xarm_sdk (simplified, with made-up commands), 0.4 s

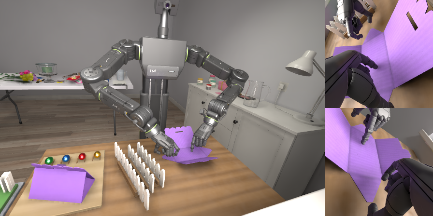R 532 -63 14, 3 7 -100, 46 89 8, 31, tips 13 9 91, 13 69 92, 5 37 62, -8 34 55, -18 33 50. L 484 109 15, -4 9 -100, -44 89 10, 59, tips 13 11 103, 13 -86 104, 5 -37 62, -9 -33 56, -18 -33 50. Base. Camera 1037 -229 424, -91 24 -35, 23 97 7
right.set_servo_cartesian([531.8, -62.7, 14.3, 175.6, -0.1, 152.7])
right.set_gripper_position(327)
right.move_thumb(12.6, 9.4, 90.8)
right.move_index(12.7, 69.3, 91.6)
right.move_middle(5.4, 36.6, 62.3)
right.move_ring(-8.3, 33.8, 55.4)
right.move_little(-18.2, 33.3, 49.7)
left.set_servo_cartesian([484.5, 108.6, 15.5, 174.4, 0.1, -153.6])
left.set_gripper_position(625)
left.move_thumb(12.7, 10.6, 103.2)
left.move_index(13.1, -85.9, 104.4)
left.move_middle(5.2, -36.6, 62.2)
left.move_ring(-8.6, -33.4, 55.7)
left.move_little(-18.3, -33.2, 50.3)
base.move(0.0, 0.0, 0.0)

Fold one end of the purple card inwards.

right.set_servo_cartesian([532.6, -64.4, 5.5, 175.8, -0.2, 154.2])
right.set_gripper_position(324)
right.move_thumb(12.0, 9.6, 90.2)
right.move_index(12.5, 68.8, 91.8)
right.move_middle(5.4, 36.5, 62.0)
right.move_ring(-8.4, 33.2, 54.9)
right.move_little(-18.1, 33.3, 49.8)
left.set_servo_cartesian([483.2, 111.3, 10.5, 173.1, 0.0, -153.6])
left.set_gripper_position(471)
left.move_thumb(12.6, 10.3, 103.3)
left.move_index(13.9, -75.3, 106.5)
left.move_middle(5.4, -36.1, 62.8)
left.move_ring(-8.4, -33.8, 55.3)
left.move_little(-17.2, -32.9, 50.5)
